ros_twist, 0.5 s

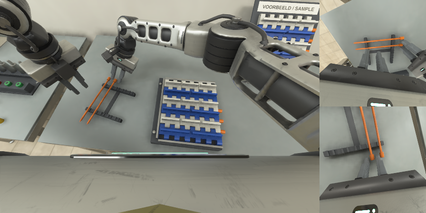R 448 184 24, -20 44 -87, 31 88 37, 21. L 330 251 122, 0 0 -100, 78 -62 0, 21. Base. Head 0 63. Camera 103 0 432, 46 0 -89, 0 -100 0

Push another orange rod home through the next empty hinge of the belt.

right_twist: {linear: {x: 0.000, y: 0.000, z: 0.000}, angular: {x: 0.00, y: 0.00, z: 0.00}}
right_gripper: {position: 0.008}
left_twist: {linear: {x: 0.000, y: 0.000, z: 0.000}, angular: {x: 0.00, y: 0.00, z: 0.00}}
left_gripper: {position: 0.021}
cmd_vel: {linear: {x: 0.000, y: 0.000}, angular: {z: 0.000}}
head: {pan: 0.00, tilt: 0.00}
